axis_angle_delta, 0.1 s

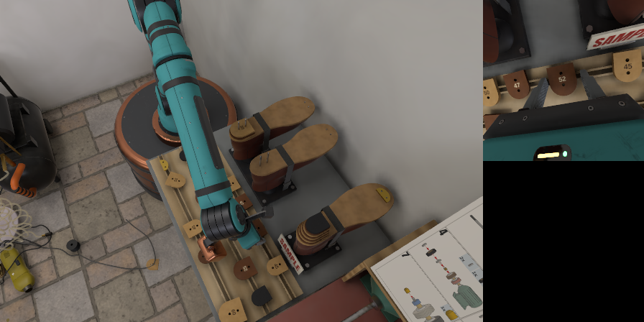R 758 -134 790, 6 40 -91, 99 -15 0, 63. Camera 982 -348 1707, -40 31 -86, 61 79 0

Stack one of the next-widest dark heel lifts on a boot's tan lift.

position: 0.0 0.0 0.0; rotation: 0.71 0.71 0.00 0.1; gripper: 4.1
